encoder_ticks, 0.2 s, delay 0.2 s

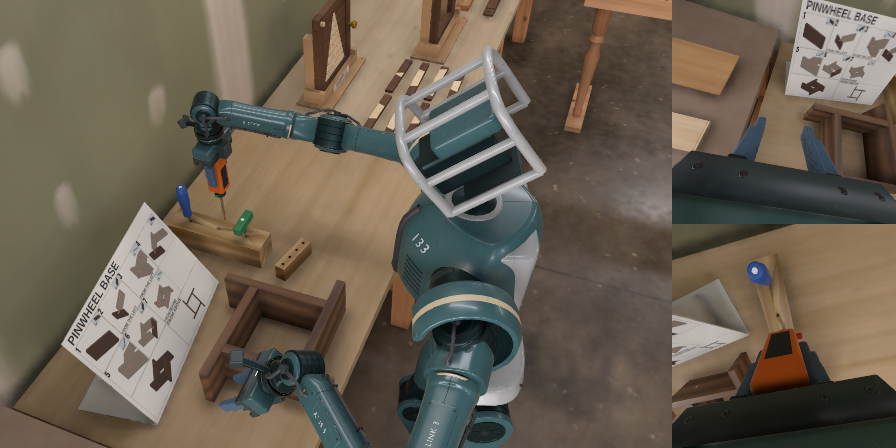R joints 72 35 -43 48 -127 105 21, 597 -399 1055, -1 0 -100, -32 -95 0, 42. L joints 67 73 -75 134 46 -59 -126, 458 226 1074, 67 -20 -72, -28 -96 1, 50. Torso joints 492. Base. Camera 209 936 2240, 5 -70 -71, -100 -5 -2
2863,2443,1559,2598,607,3243,2288,42,2810,2876,1194,3574,2572,1374,614,50,492,0,0,2048

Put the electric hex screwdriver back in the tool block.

2885,2399,1542,2505,591,3199,2258,32,2810,2877,1194,3575,2572,1374,614,50,492,0,0,2048
